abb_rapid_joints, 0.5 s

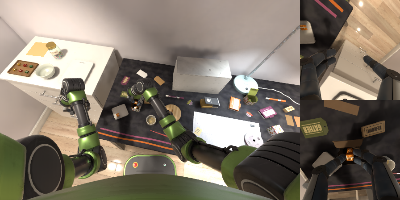R joints -31 15 85 28 -71 134, 506 93 73, 0 0 -100, -26 -96 0, 17, tips 0 -18 145, 12 16 146, -12 16 147. L joints 20 3 110 -42 -106 -106, 427 420 130, 1 0 -100, -31 95 0, 65, tips 0 42 142, 12 -41 142, -12 -41 143. Torso joints 637. Base. Head 0 62. Camera 98 1 874, 47 0 -88, 0 -100 0
T_ROB_R: MoveAbsJ [-31.0,14.6,85.4,28.1,-71.1,134.0], vmax, fine, tool0;
T_ROB_R: g_MoveTo 16.6;
T_ROB_R: Set_thumb [0.0,-17.8,145.2];
T_ROB_R: Set_index [11.5,15.8,146.2];
T_ROB_R: Set_middle [-11.5,15.9,146.5];
T_ROB_L: MoveAbsJ [19.8,3.1,109.8,-41.7,-106.1,-106.0], vmax, fine, tool0;
T_ROB_L: g_MoveTo 65.3;
T_ROB_L: Set_thumb [0.0,41.6,141.5];
T_ROB_L: Set_index [11.5,-40.6,142.3];
T_ROB_L: Set_middle [-11.5,-41.2,142.9];
Set_torso [636.9];
Set_base [0.0,0.0,0.0];
Set_head [0.0,61.9];

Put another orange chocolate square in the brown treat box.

T_ROB_R: MoveAbsJ [-31.2,14.4,85.1,28.1,-70.6,133.3], vmax, fine, tool0;
T_ROB_R: g_MoveTo 24.8;
T_ROB_R: Set_thumb [0.0,-21.4,145.2];
T_ROB_R: Set_index [11.5,20.0,146.3];
T_ROB_R: Set_middle [-11.5,20.1,146.6];
T_ROB_L: g_MoveTo 65.4;
T_ROB_L: Set_thumb [0.0,41.0,141.9];
T_ROB_L: Set_index [11.5,-39.9,143.1];
T_ROB_L: Set_middle [-11.5,-40.5,142.9];
Set_base [-0.1,0.1,0.0];
